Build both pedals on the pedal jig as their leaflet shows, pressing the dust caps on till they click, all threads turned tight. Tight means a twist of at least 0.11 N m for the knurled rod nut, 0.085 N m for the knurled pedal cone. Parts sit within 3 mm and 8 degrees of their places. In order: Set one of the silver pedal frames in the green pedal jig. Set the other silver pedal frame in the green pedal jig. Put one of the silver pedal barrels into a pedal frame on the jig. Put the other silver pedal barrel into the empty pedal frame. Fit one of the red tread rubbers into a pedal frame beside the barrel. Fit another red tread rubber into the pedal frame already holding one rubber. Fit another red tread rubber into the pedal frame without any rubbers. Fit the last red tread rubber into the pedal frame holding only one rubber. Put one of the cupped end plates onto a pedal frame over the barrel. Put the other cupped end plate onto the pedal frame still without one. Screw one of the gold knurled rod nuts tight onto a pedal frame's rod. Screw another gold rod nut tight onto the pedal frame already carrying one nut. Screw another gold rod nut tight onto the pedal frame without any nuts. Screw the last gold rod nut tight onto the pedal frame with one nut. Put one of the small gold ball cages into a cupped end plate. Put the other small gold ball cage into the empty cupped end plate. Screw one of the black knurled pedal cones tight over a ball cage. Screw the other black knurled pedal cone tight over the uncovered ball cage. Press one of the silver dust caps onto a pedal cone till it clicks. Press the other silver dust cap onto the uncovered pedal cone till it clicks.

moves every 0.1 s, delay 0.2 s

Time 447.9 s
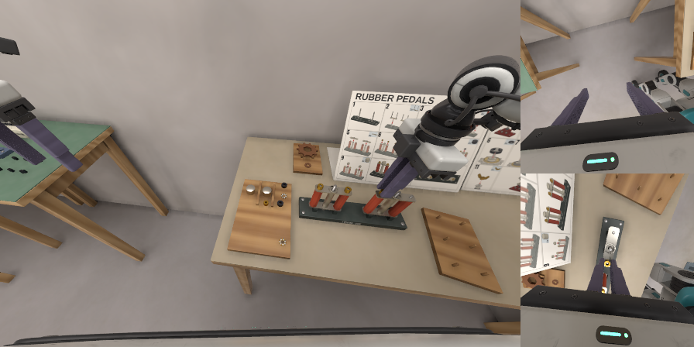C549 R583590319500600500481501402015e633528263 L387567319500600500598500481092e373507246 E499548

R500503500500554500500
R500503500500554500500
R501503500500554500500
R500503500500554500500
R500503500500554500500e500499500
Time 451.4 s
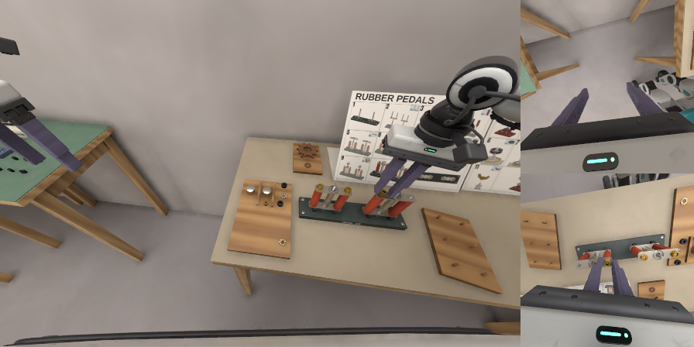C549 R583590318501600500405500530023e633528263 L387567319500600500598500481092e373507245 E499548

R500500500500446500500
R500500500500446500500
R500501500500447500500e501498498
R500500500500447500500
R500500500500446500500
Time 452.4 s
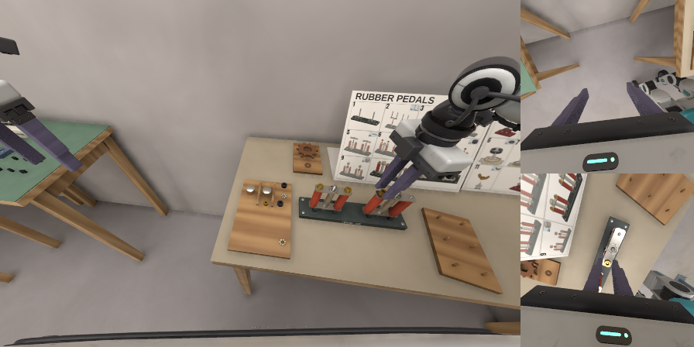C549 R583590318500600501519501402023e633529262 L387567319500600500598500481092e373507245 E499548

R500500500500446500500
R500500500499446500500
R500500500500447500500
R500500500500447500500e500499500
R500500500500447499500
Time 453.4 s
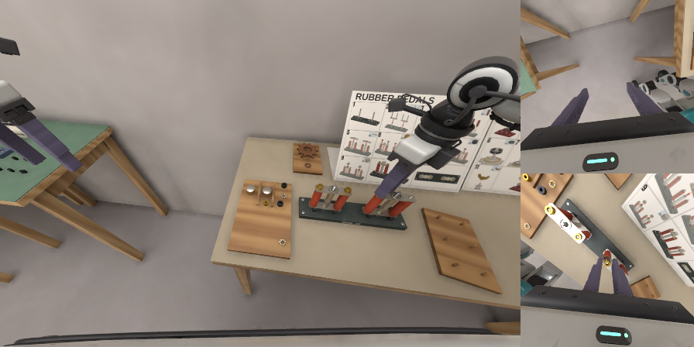C549 R583590318500600500584500554023e633530263 L387568319500600500598500481092e373507245 E499548

hold
R500500500500500500477
hold
hold
hold
hold
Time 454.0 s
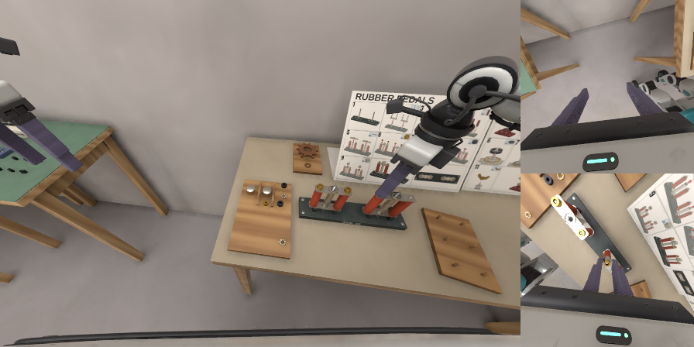C549 R583590318500600499580501559022e633530263 L387568319500600500598500481092e373507245 E499548

hold
R500500500500503500500
R500501500500516500500
R500501500500531500500e501497498
R500502500500543500500
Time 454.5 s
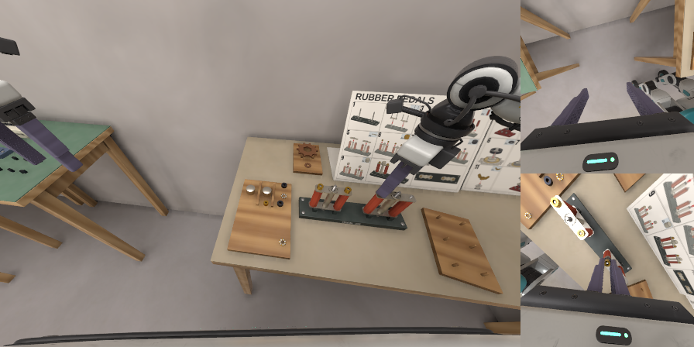C549 R583590318500600499582500558014e633530263 L387568319500600500598500481092e373507245 E499548

R500503500500550500500
R500503500500553500500
R500503500500554500500
R500503500500554500500e501498498
R500503500500554501500
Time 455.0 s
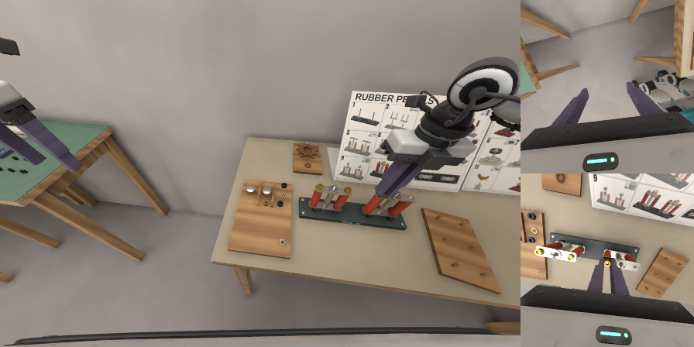C549 R583591318500600500598500480014e633529263 L387568319500600500598500481092e373507246 E499548

R500503500500554501500
R500503500500553500500
R500503500499553500500
R500503500500554501500e500497499
R500503500500554500500
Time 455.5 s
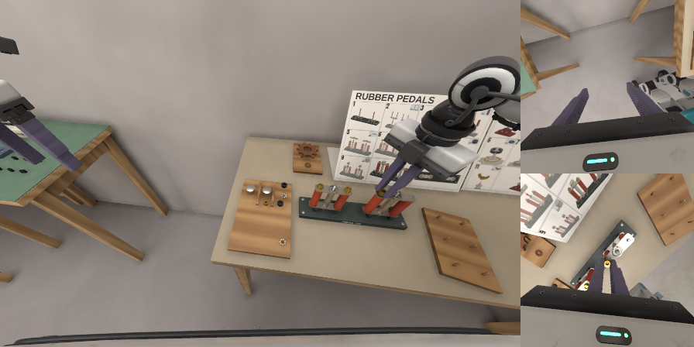C549 R583590319500600501532501405014e633529263 L387567319500600500598500481092e373507246 E499548

R500503500500554500500
R501503500500554500500
R501503500500554500500
R500503500500554500500
R500503500500553500500
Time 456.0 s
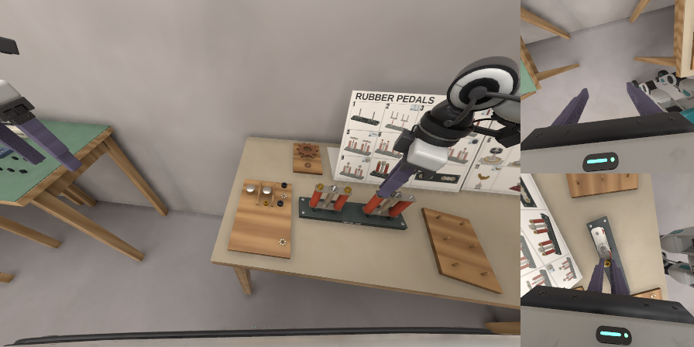C549 R583590319500600501427501431014e633528263 L387567319500600500598500481092e373507246 E499548

R500503500500553500500e500498500
R500503500500554501500
R500503500500554500500
R500503500500554500500
R500503500500554500500e500499500
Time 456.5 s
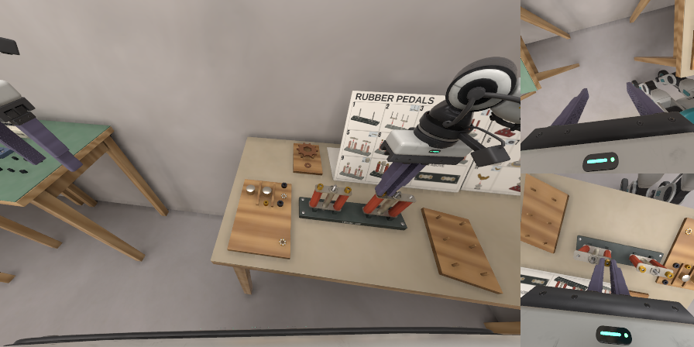C549 R583591319500600501401500517014e633528263 L387567319500600500598500481092e373507246 E499548

R500503500500553500500
R500503500500553500500
R500503500500554501500
R500503500500554501500e500497499
R500503500500553500500
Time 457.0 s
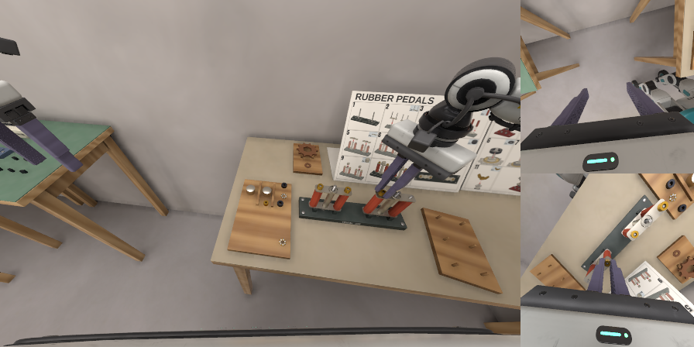C549 R583591319501600500464500593014e633528263 L387568319500600500598500481092e373507246 E499548

R500503500500547500500
R500503500500538500500
R500503500499522500500
hold
hold
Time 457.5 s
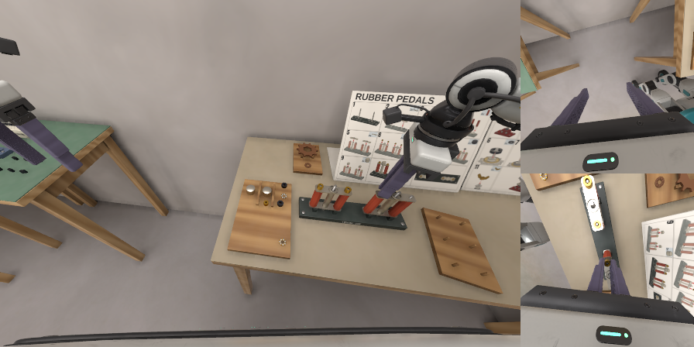C549 R583591319501600500556500583014e633527263 L387568319500600500598500481092e373507246 E499548

hold
R500501500500500500510
R500500500500500500509
hold
R500499500500496501500
R500499499500483500500
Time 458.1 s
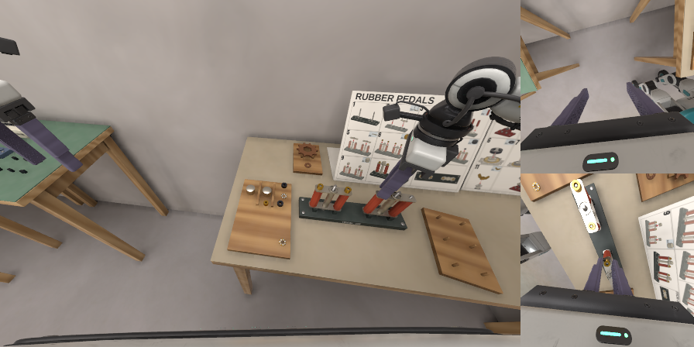C549 R583591318501600500558500581024e633527263 L387567319500600500598500481092e373507245 E499548

R500500500500469500500
R500500500500457500500
R500500500500449500500e499498501
R500501500500447500500
R500500500500447500500
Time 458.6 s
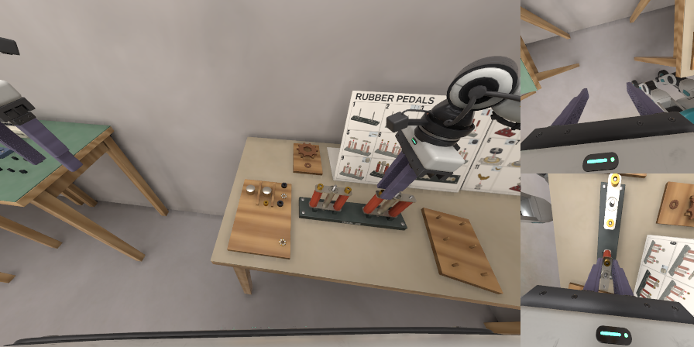C549 R583591318500600500508500600023e633528263 L387567319500600500598500481092e373507245 E499548

R500500500500446500500
R500500500500446500500
R500500500500446500500
R500500501500446500500e500499500
R500500500500447500500
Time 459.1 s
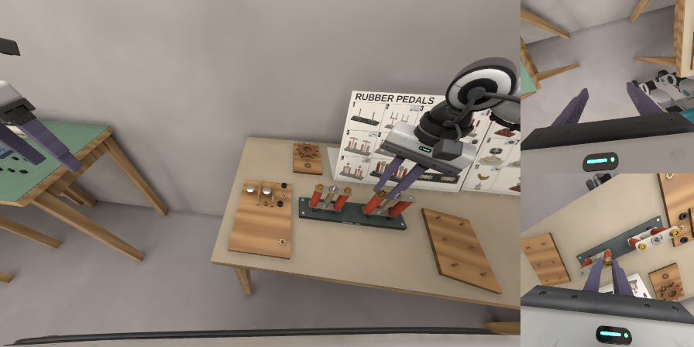C549 R583591318500600500418500558023e633528263 L387568319500600500598500481092e373507245 E499548

R500500500500447500500
R500500500500446500500
R500501500500446500500e500497499
R500501500500446500500
R500499500500447500500
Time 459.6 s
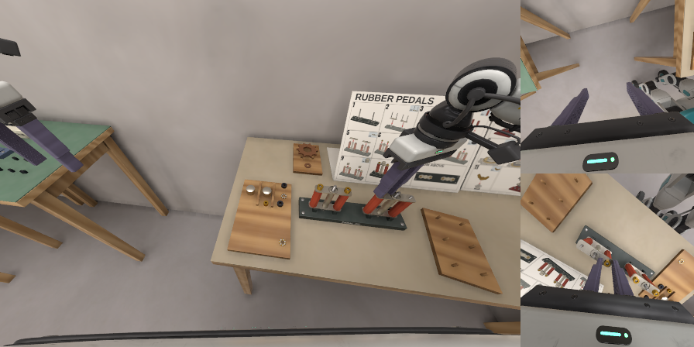C549 R583591318500600500413501450023e633528263 L387568319500600500598500481092e373507245 E499548

R500500500500447500500
R500500500500446500500
R500500500500446500500
R500500500500446500500
R500500500499446500500e500497500
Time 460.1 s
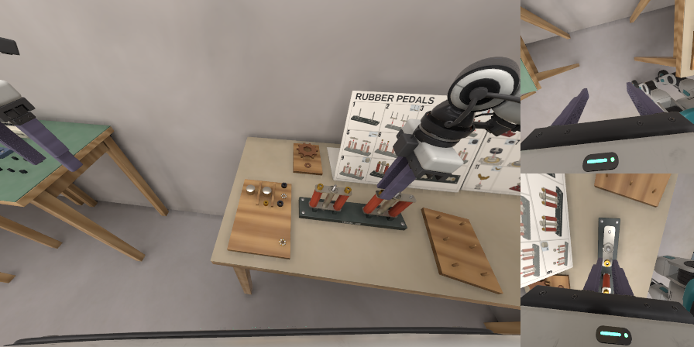C549 R583591318500600501489501401023e633529262 L387567319500600500598500481092e373507245 E499548

R500500500499447500500
R500500500500447500500
R500500500500446500500
R500500500500446500500
R500500500500446500500
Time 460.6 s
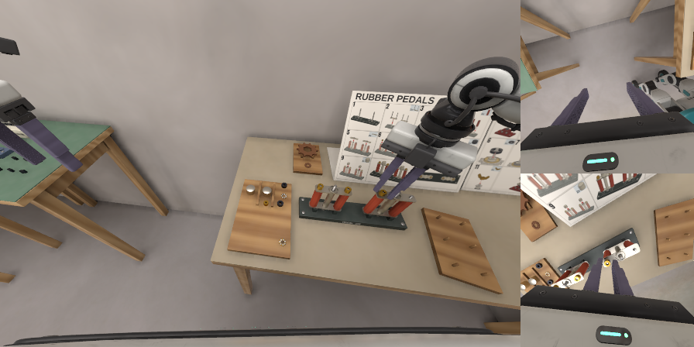C549 R583591318500600500579500439023e633529262 L387568319500600500598500481092e373507245 E499548

R500500500500446500500e500499500
R500500500500448500500
R500500500500454500500
R500501500500462500500
R500500500500478500500
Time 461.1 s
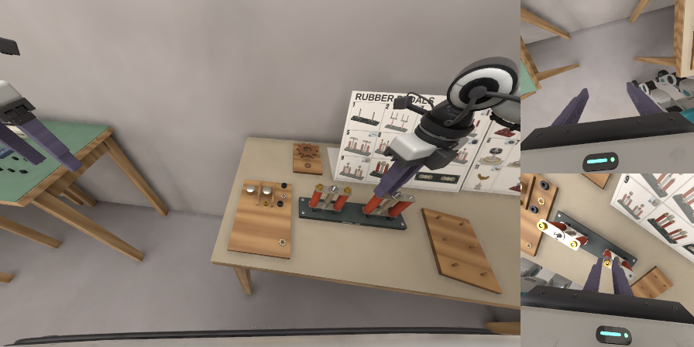C549 R583591318500600499594501535023e633529263 L387568319500600500598500481092e373507245 E499548

hold
R500500500500499500500
hold
hold
R500500500500500500477
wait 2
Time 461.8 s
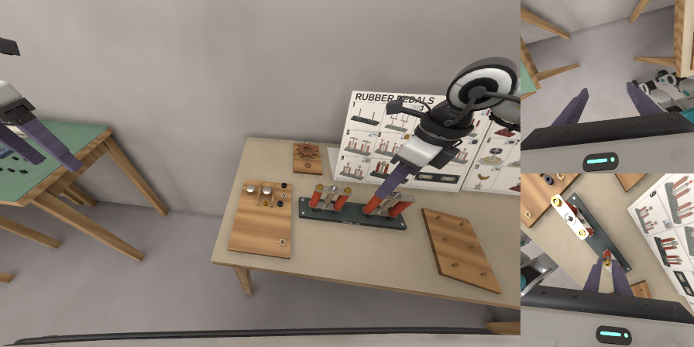C549 R583591318500600499580501560023e633530263 L387568319500600500598500481092e373507245 E499548

hold
R500500500500503500500
R500501500500517499500
R500501500500532499500e500498500
R500502500500543500500
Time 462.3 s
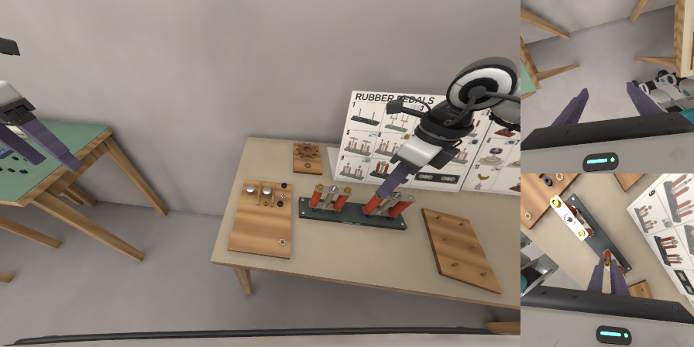C549 R583591318500600499586500550015e633530263 L387568319500600500598500481092e373507245 E499548

R500503500500550500500
R500503500500553500500
R500503500500554500500e501498498
R500503500500554501500
R500503500500554501500
